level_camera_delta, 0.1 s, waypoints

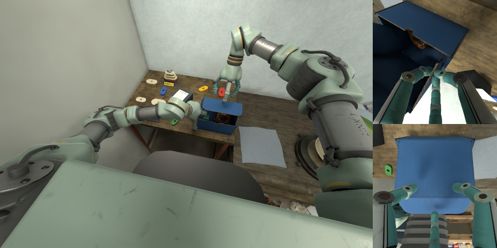R 185 445 442, -7 96 -28, 73 -14 -67, 80, tips 0 -48 146, 42 24 146, -42 24 146. L 79 540 423, 51 70 51, -62 70 -35, 1, tips 0 6 146, 10 -5 147, -8 -1 146. Base. Camera 689, 0 85 53, 100 0 0

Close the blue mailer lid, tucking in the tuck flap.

R501500500500500500501t500499500i502501500m500500500 L500501501500501500499t500492495i484513489m515499494 B500500500
